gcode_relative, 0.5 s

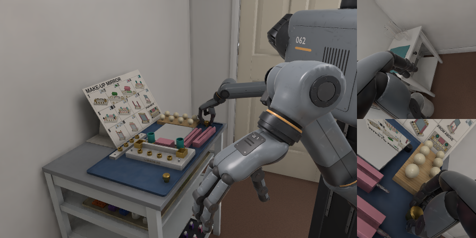R 164 -634 807, 0 0 -100, 74 -68 0, 19, tips 16 27 124, 25 63 125, 6 62 124, -14 43 56. L 452 204 1042, 0 0 -100, -100 0 0, 96, tips 17 13 122, 29 -106 123, 6 -107 125, -18 -107 121. Camera 627 522 1346, -24 -89 -38, -96 28 -4

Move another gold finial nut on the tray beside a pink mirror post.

T1 G91 G1 X-0.1 Y-0.3 Z13.9 A0.0 B0.0 C0.0 S34.1
T1 M100 (thumb) 0.8 -7.8 0.1
T1 M100 (index) 1.2 8.0 0.1
T1 M100 (middle) 0.0 8.7 1.0
T1 M100 (ring) -0.1 -1.1 5.1
